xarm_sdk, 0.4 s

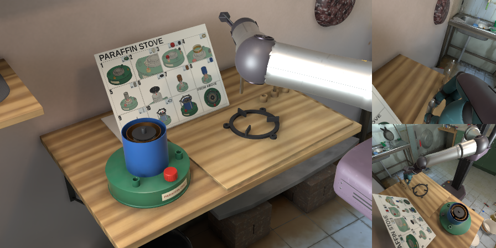R 760 -73 188, 41 8 -91, 20 -98 0, 0, tips 15 37 124, 16 59 125, 7 45 64, -10 42 57, -22 41 51. Base. Camera -318 747 868, 73 -40 -56, -51 -86 -4
arm.set_servo_cartesian([760.0, -73.4, 188.2, 180.0, -25.0, 11.3])
arm.set_gripper_position(0)
arm.move_thumb(15.5, 36.9, 123.9)
arm.move_index(16.1, 58.7, 125.3)
arm.move_middle(6.7, 44.6, 63.6)
arm.move_ring(-10.2, 41.5, 56.6)
arm.move_little(-21.6, 41.2, 51.3)
base.move(0.0, 0.0, 0.0)

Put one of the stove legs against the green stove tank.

arm.set_servo_cartesian([747.9, 42.1, 202.6, 179.8, -24.9, 18.8])
arm.move_thumb(16.1, 47.4, 120.7)
arm.move_index(17.7, 48.3, 122.0)
arm.move_middle(6.7, 45.1, 63.1)
arm.move_ring(-10.3, 42.6, 56.1)
arm.move_little(-21.6, 42.1, 50.3)
